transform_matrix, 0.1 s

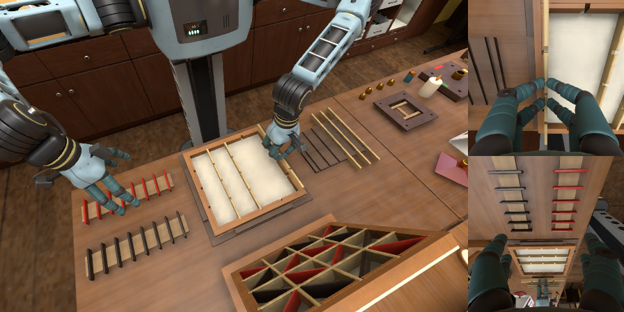R 445 -354 172, 0 30 -95, -100 1 0, 112, tips 19 -66 131, 19 66 131, -19 66 131, -19 -66 131. L 472 62 71, 2 1 -100, -1 -100 -1, 0, tips 19 7 129, 19 -8 130, -19 -8 130, -19 8 131. Base. Camera 767 -214 622, -51 22 -83, 42 91 -1
right matrix: -0.012 -1.000 0.004 0.445 -0.954 0.013 0.298 -0.354 -0.298 0.000 -0.954 0.172; gripper: 0.112; thumb: 0.019 -0.066 0.131; index: 0.019 0.066 0.131; middle: -0.019 0.066 0.131; ring: -0.019 -0.066 0.131
left matrix: 1.000 -0.008 0.020 0.472 -0.008 -1.000 0.006 0.062 0.020 -0.006 -1.000 0.071; gripper: 0.000; thumb: 0.019 0.007 0.129; index: 0.019 -0.008 0.130; middle: -0.019 -0.008 0.130; ring: -0.019 0.008 0.131
base: 0.000 0.000 0.000

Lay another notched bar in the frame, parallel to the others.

right matrix: -0.012 -1.000 0.004 0.445 -0.954 0.013 0.299 -0.354 -0.299 0.000 -0.954 0.172
left matrix: 1.000 -0.008 0.025 0.470 -0.008 -1.000 -0.001 0.011 0.025 0.001 -1.000 0.066; thumb: 0.019 -0.017 0.114; index: 0.019 0.028 0.102; middle: -0.019 0.029 0.101; ring: -0.019 -0.030 0.100
